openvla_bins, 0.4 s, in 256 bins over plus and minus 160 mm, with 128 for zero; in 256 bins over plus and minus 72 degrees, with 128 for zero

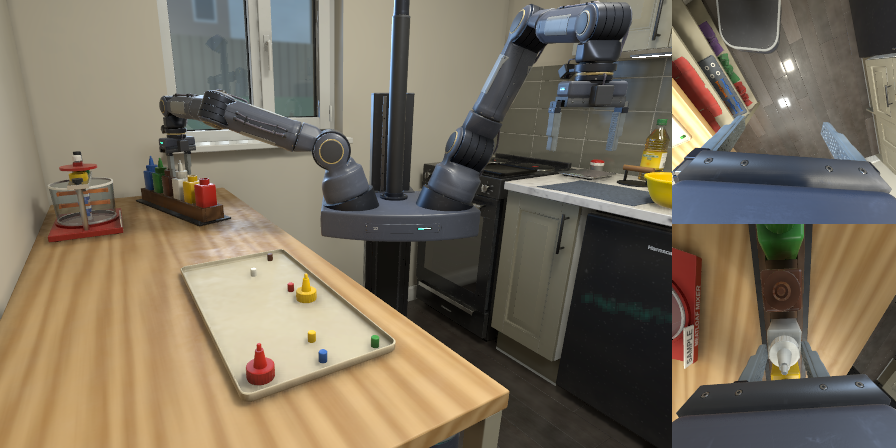R -546 -182 1439, 0 95 30, 64 -23 73, 48. L 496 -160 826, 0 96 30, 100 0 0, 110. Base. Camera 395, 0 -96 -29

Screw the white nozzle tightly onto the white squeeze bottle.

128 130 129 128 57 106 111 128 128 128 128 128 128 255 128 128 128
